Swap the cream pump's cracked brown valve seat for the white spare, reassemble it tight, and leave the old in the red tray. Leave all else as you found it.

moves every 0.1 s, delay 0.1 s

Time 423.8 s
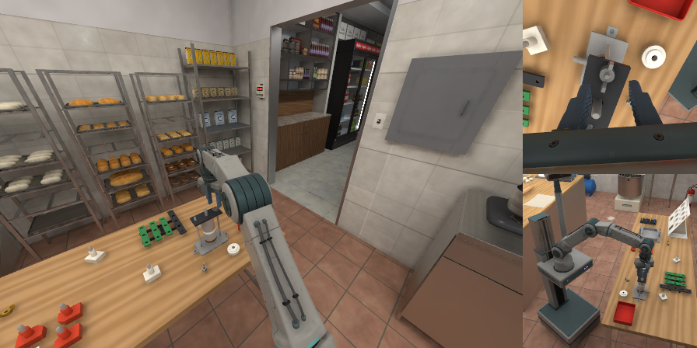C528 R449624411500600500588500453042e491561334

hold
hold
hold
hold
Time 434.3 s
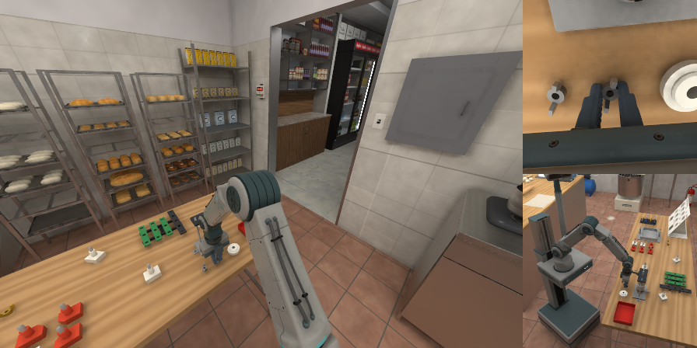C528 R452675379500600500576500566017e495556331

R500500500
hold
hold
hold
R500490500
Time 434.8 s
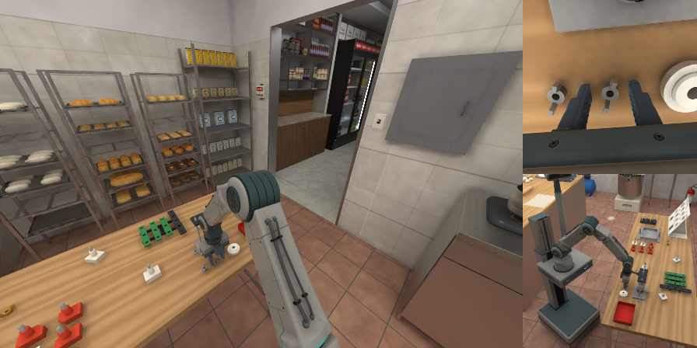C528 R452675379500600500576500566042e495556331

R500480501501500501500
R498474505505500505500
R496476511511500510521
R494483520521500518500
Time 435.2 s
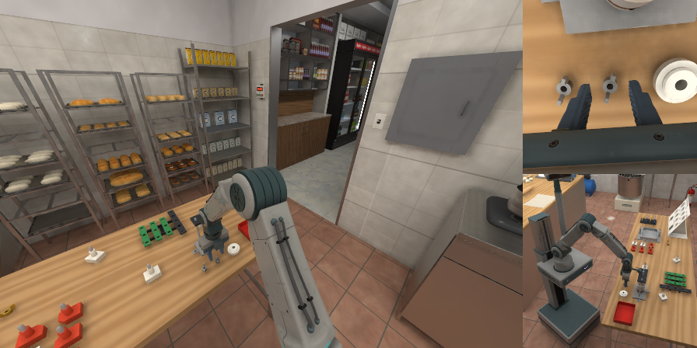C528 R452667380495600506576500566042e498552328

R491488527529500525500
R490489530532500528500
R491488529532501528500
R493488523527501523500
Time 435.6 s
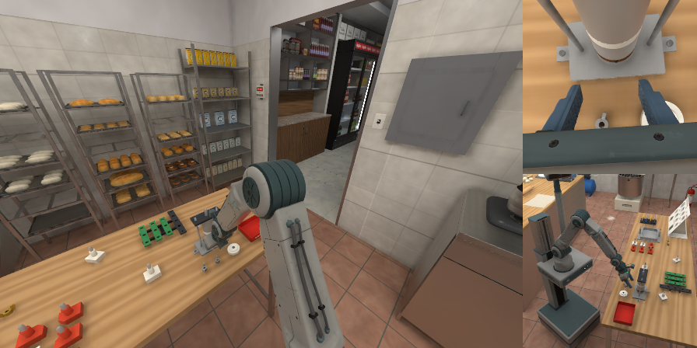C528 R448661392461581544575500566063e505546322

R495490516520500517500
R498495509511500510500
R500499504504500504500
hold
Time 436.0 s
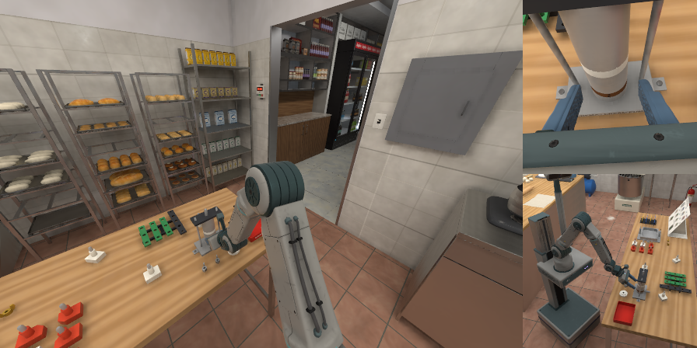C528 R446658397446558562576500565063e505548326

hold
hold
hold
R494503505
R488506510
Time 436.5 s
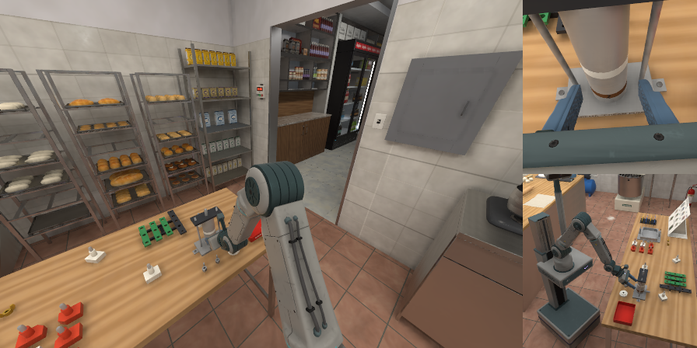C528 R446658398446557562576500566063e505549327

R486507513
R487505513
R488504512
R490503510
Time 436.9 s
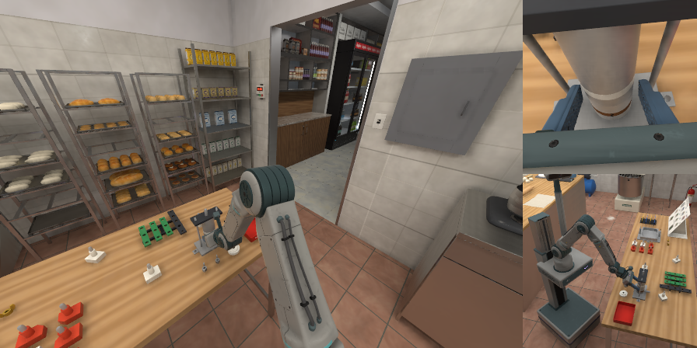C528 R440661403446557562576500566063e502552330

R495501506
hold
hold
R500500500500500500460
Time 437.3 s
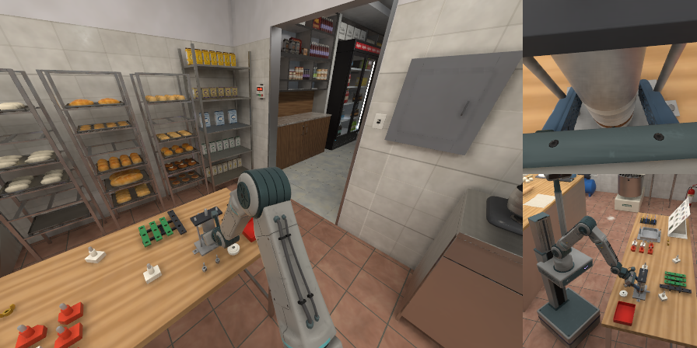C528 R438661406446557562576500566063e500554332

R500500500500500500460
R500500500500500500460
R500500500500500500490
R500500500500500500490
R500500500500500500490
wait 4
R500493500
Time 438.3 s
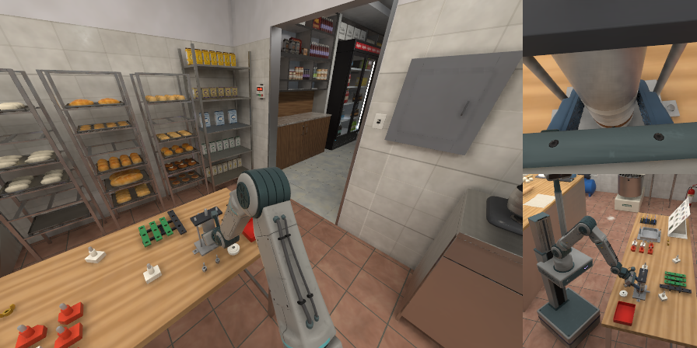C528 R438661406446557562576500566056e500554332

R500486500
R500477500
R501473499
R504475495
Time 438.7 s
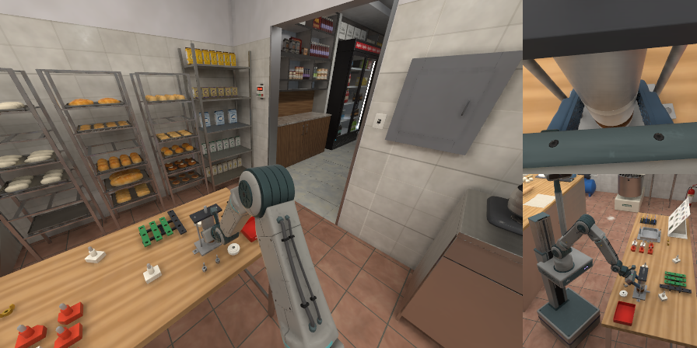C528 R438658405447558561576500566056e502552329

R508481491
R514489483
R517495477
R511499474
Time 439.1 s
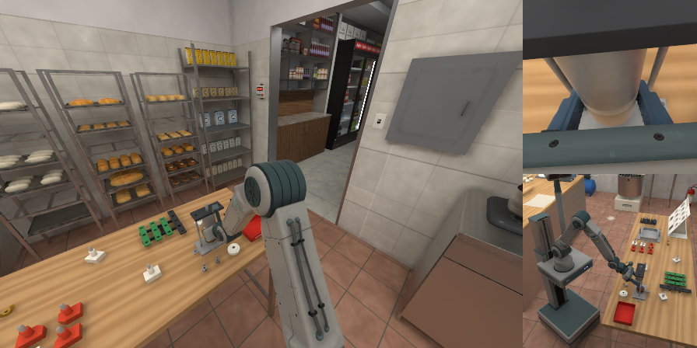C528 R442651400447558562576500566056e506547323

R499502473
R483506472
R472508472
R467508471
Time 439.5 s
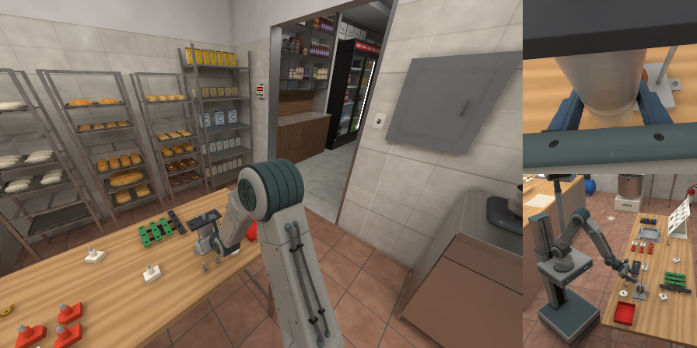C528 R439653389447558562576500565056e503544319

R466509471
R466511472
R468514476
R473518482
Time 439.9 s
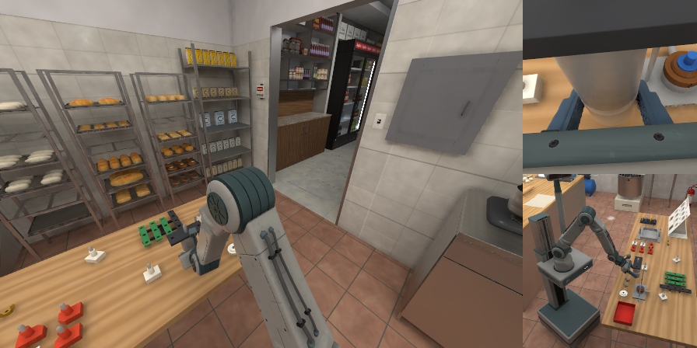C528 R424659377447558562576500565056e491547316

R480520489
R489519494
R495515497
R500511498
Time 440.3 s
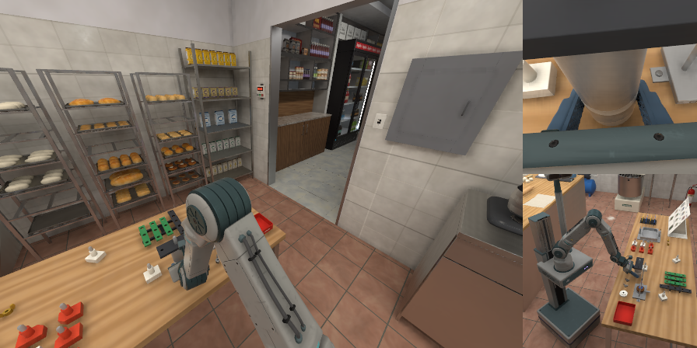C528 R416669373447558562576500566056e480554317

R501507499
R501502499
hold
hold
R501497499 B500500500
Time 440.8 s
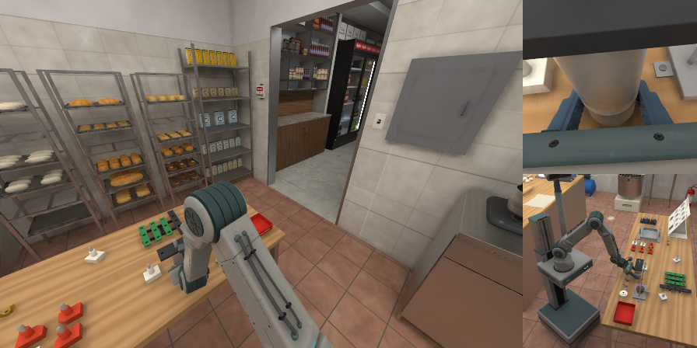C528 R416672373446558562576500566056e477557319

hold
hold
hold
R501497499
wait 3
R500499500500500500518
hold
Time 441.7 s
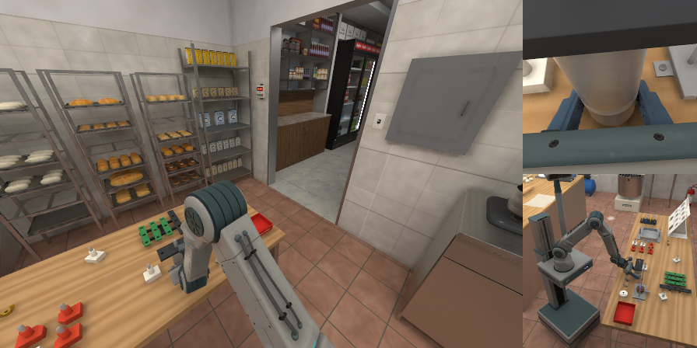C528 R416672373446558562575500566056e478557319

R501500499
hold
R502500498
R507497492
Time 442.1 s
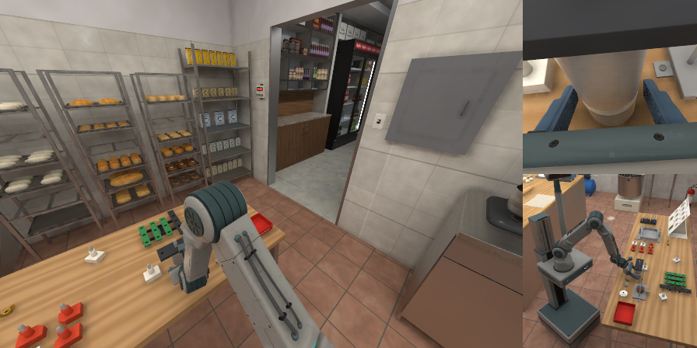C528 R416672373446558562575500566074e478557319

R514493487
R524487485
R533483491499500499489
R538483508498500498500
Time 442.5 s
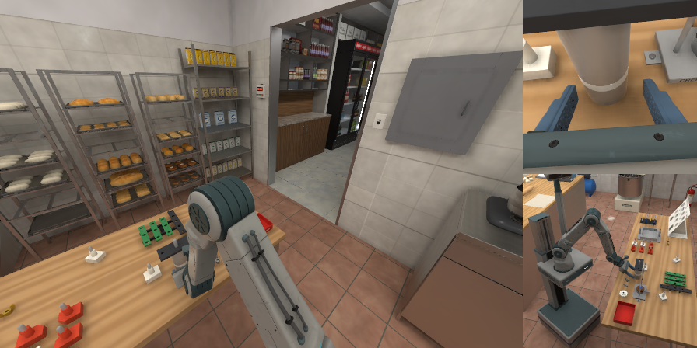C528 R424667368446558562575500566074e482553317

R539487525496500497500
R537490535495500496500
R531491541494500496500
R520495545493500494500
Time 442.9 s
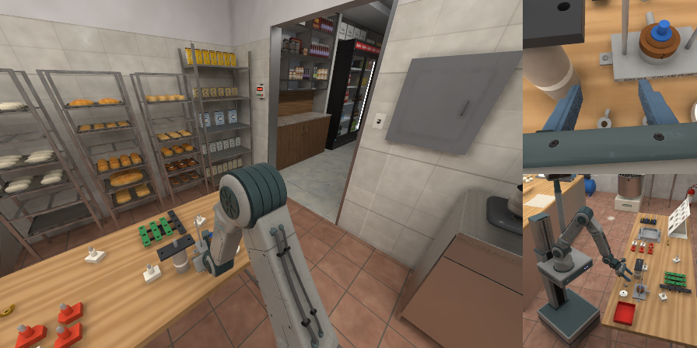C528 R440662379449564558575500566063e495546317

R510499547493500493500
R503501538494500494500
R501500526496500496500
R500499512498500499500
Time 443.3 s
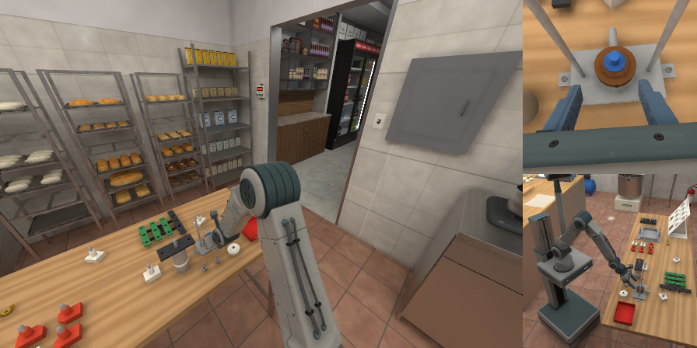C528 R444661396456574551575500566063e503548324

hold
R500500500500500500500
hold
R499501501
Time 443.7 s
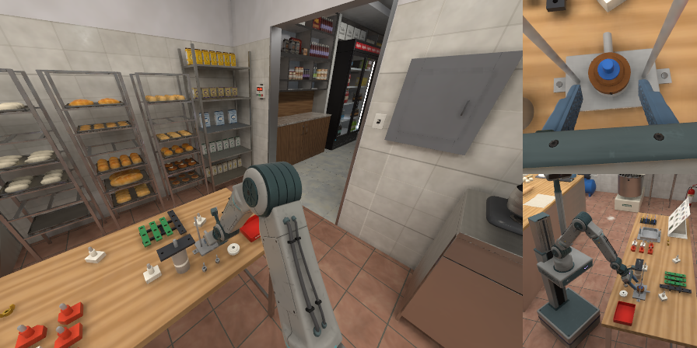C528 R444661399456574551575500566063e504549326

R496505504
R492508508
R490510511
R490510512
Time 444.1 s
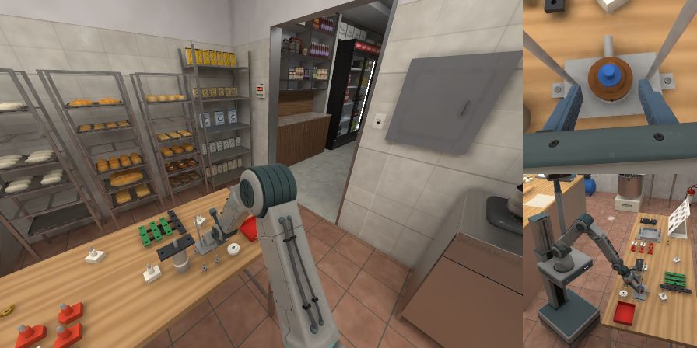C528 R442663400456574550575500566063e502551328

R491507511
R493505508
hold
R499501501
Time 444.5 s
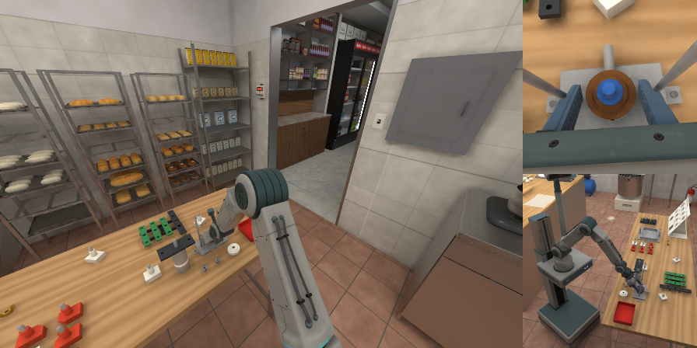C528 R438667405456574550575500566063e499555332

R500500500500500500460
R500500500500500500460
R500499500500500500460
R500499500500500500490
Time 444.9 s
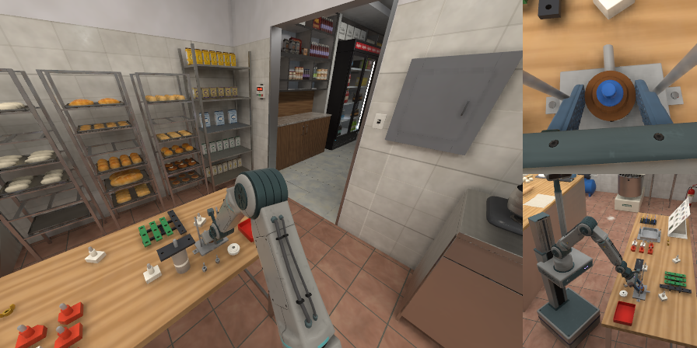C528 R438667405456574550575500566055e499555332

R500499500500500500490
R500500500500500500490
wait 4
R500491499
R502484498
R509480490
